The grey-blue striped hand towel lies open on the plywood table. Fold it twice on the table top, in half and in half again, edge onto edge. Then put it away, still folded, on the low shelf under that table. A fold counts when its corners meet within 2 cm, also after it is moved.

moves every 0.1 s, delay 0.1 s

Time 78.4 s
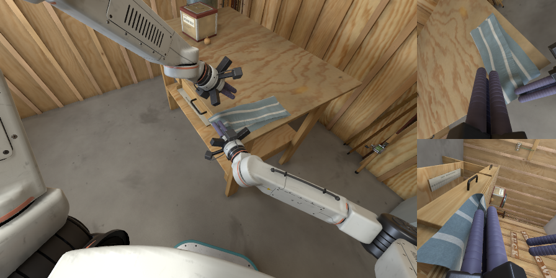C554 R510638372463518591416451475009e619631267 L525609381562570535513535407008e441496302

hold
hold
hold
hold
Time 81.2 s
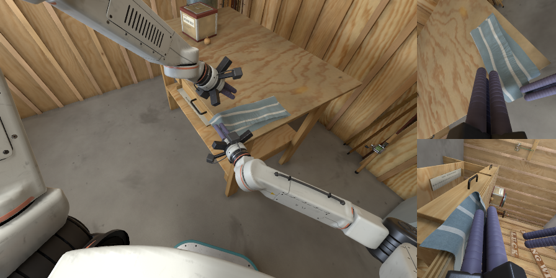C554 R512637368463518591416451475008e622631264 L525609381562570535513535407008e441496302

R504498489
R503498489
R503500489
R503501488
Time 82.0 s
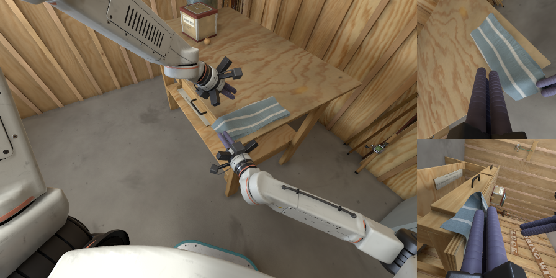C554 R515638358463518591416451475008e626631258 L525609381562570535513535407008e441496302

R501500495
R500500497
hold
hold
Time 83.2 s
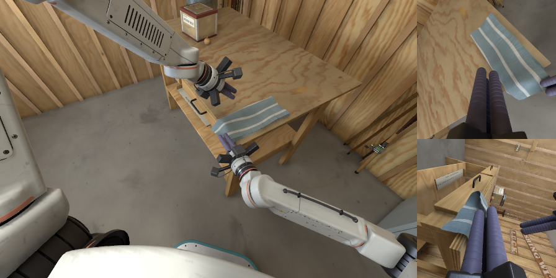C554 R515638357463518591416451475008e626632255 L525609381561570535513535407008e441496302

hold
hold
hold
hold
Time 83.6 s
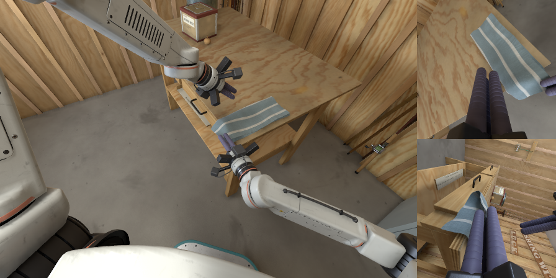C554 R515638357463518591416451475008e626632255 L525609381561570535513535407008e441496302

hold
hold
hold
hold
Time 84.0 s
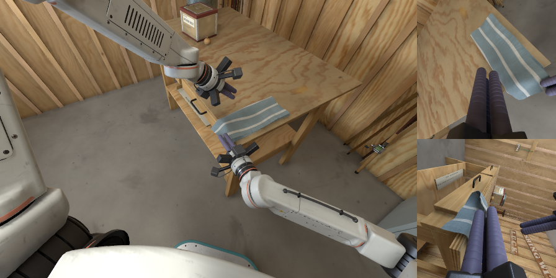C554 R515638357463518591416451475008e626632255 L525609381561570535513535407008e441496302

hold
hold
hold
hold
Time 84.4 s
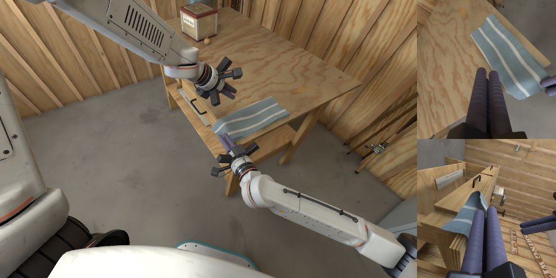C554 R515638357463518591416451475008e626632255 L525609381561570535513535407008e441496302

hold
R501500499 L506501501500500500505
R501502498 L513504504500500500510
R502505497 L523508508500500501504
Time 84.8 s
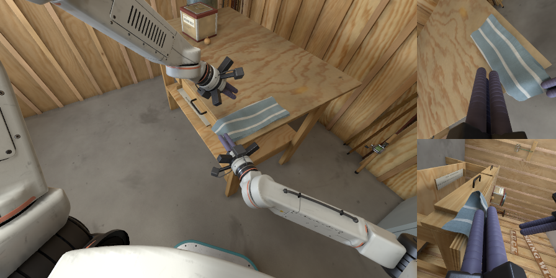C554 R515638357463518591416451475008e627632255 L527609381562571535513535407014e442496303

R503507497500500500505 L531510512501500500505
R504506497 L537512513501500500500
R502505497500500500510 L537512514500500500521
R501502497500500500507 L538512514
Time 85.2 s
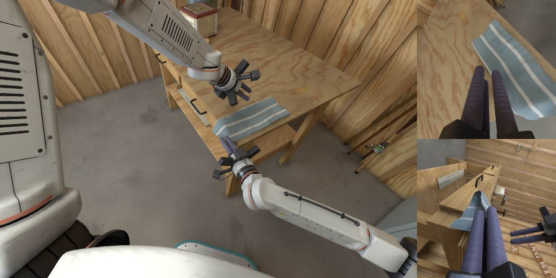C554 R517641355463518591416451476014e627632253 L541615387561571535513535407029e452501310

R500499498500500500507 L539512514501500499509e538520512
L537512513e537521511
R499498499500500500515 L534514512e533522510
R498498499 L528517509500500500503e525523513
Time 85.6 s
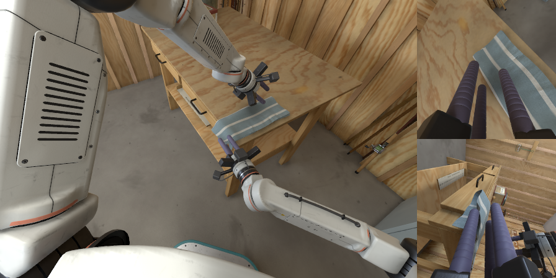C554 R517641355463518591416451476030e627632253 L557621393561571535512535407042e469509314

R496499498 L522520505e515524515
R493500495 L515522503e506523517
R490500492500500500509 L510523501e500523519
R487500491501499500500 L506519500e494520518
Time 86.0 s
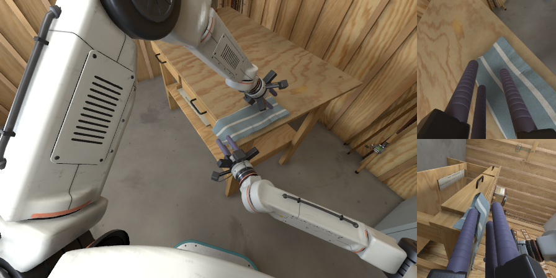C554 R515641354463518591417451476036e627633253 L567631396561571535512535407045e477518319

R485501493502497501533 L502515500e492518516
R485501498504494502500 L500512499e490516515
R486501501505492502534 L499510499e490515514
R489501503504492502500 L500507500e496511509
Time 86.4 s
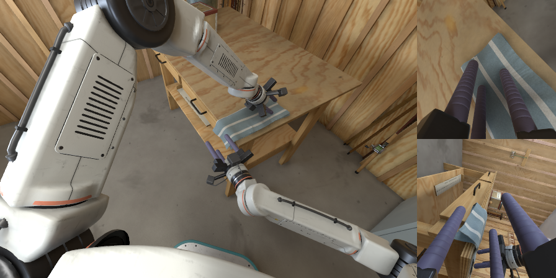C554 R509642352457513589419450468078e624635252 L568638396561571535513535407045e473526327

R492500503503494502500 L502504501e505507502
R496499501502496501500 L505502502e516503495
L507501503e524501491
L509501504e527502490
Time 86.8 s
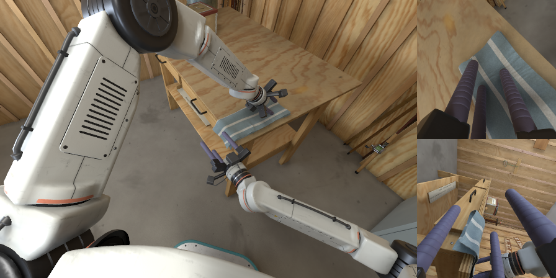C554 R506642353450509586423450460090e625636252 L570639397561571535513535407045e474528328

L509499504e524503491
L506495502e518500491
L502489500e513495490
R499499499 L498479498e509488487
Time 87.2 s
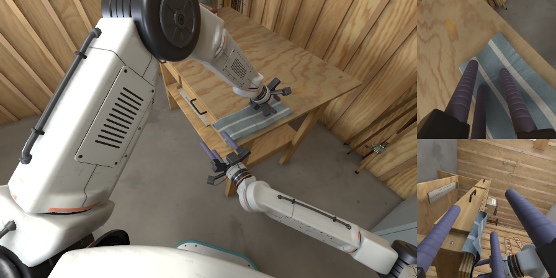C554 R506642353450509586423450460090e624635252 L573638399561571535512535407045e482528323

L495472497e507483483
L495471497e508483482
L496473498e507485483
L497479498
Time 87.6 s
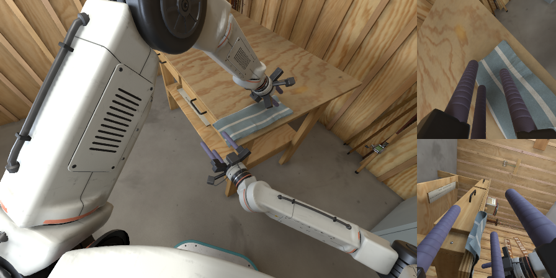C554 R506642353450509586423450460090e624635252 L572627398561571535513535407045e485520317

L498486498
L498493499
hold
hold
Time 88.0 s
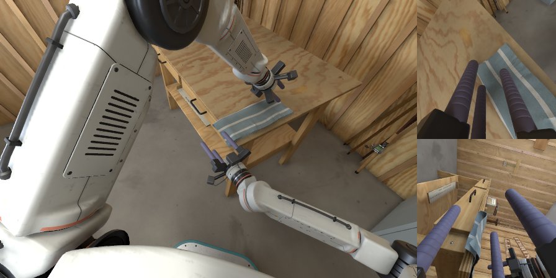C554 R506642353450509586423450460090e624635252 L572622398561571535513535407045e486516313

hold
hold
hold
R498499499
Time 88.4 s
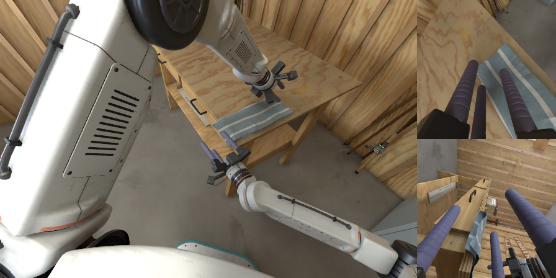C554 R506642353450509586423450460090e624635252 L572622398561571535513535407045e486516313

hold
hold
hold
R501499503 L495498502501500500497
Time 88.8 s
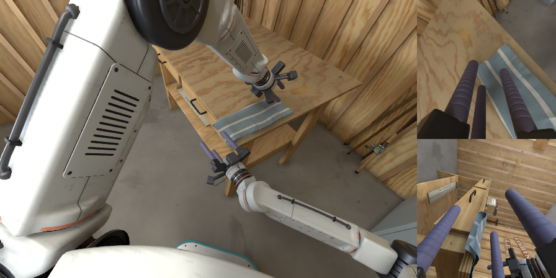C554 R506642353450509586423450460090e624635252 L572622398561571535513535407045e486516313

R504499508 L490497505501500500490
R508500514 L484495508
R511500519e502496504 L479494511500500500482
R512499519 L476494514
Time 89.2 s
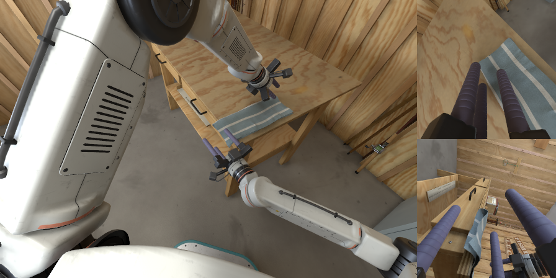C554 R509642358450509586423450460090e625634253 L567621401561571536512536407030e483516314

R513499517500500500497 L474494515499500499492
R514499514 L474493514
R514500510 L474493514500500500492
R510498506500500499484 L474493514
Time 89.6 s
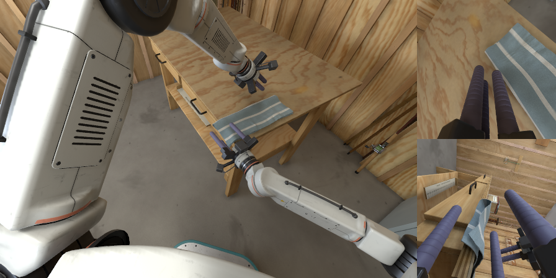C554 R515642365450509586423450460087e627631254 L556618407562571535513535407014e477515316

R506498503501500499460 L475493514500500500496
R502498501500500500475 L476493515
R500499500500501500476 L478494513500500500491
R499498499 L482496509
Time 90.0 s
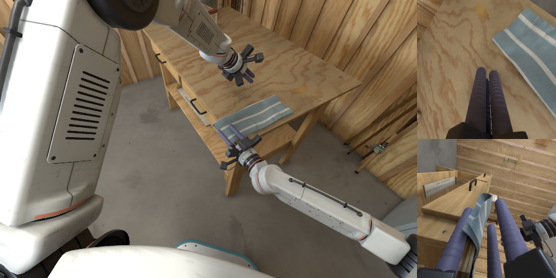C554 R518642367450509586423450460041e629629254 L546616414562571535513535407009e471514318

R499498498500500500500 L488497505
R499498499 L495498502
hold
hold
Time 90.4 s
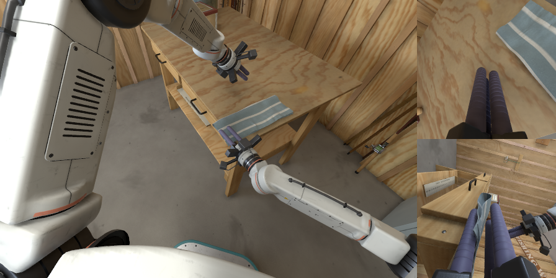C554 R517642366450509586423450460025e629629254 L541615416562571535513535407009e469514319

R499499499500500500483
hold
hold
hold
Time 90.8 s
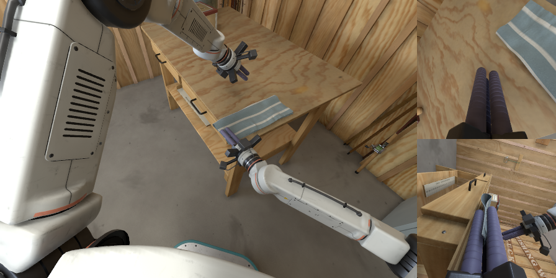C554 R517642366450509586423450460009e629629254 L542615416561571535513535407008e469514319

hold
hold
R499499499
hold
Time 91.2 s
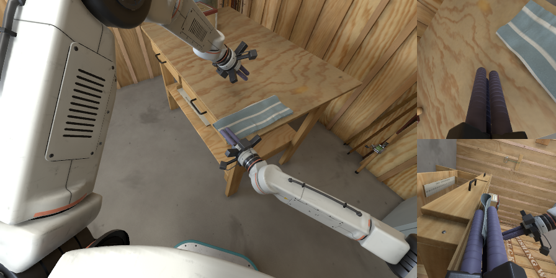C554 R517642366450509586423450460009e629629254 L542615416561571535513535407008e469514319

hold
hold
hold
hold
